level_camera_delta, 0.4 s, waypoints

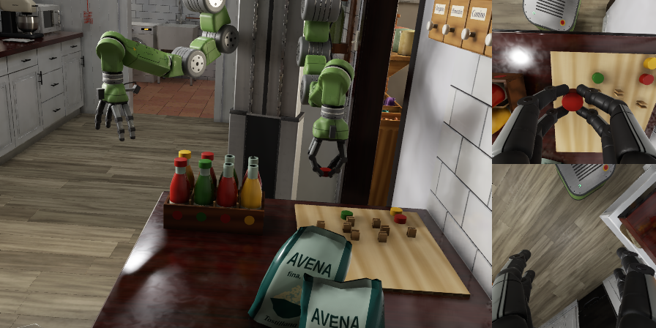R -384 440 1498, 0 100 0, 69 0 -73, 126, tips 18 -74 147, 18 74 147, -18 74 147, -18 -74 147. L 244 456 1278, 0 100 0, 100 0 -4, 10, tips 19 11 146, 18 -15 147, -18 -15 146, -18 11 146. Base. Camera 604, 2 33 94, 100 -6 0

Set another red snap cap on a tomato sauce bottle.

R500500500500500500500i500500500m500500500r500500500 L375434463500500501490t500498499i500505498m500503499r500496499 B500500500
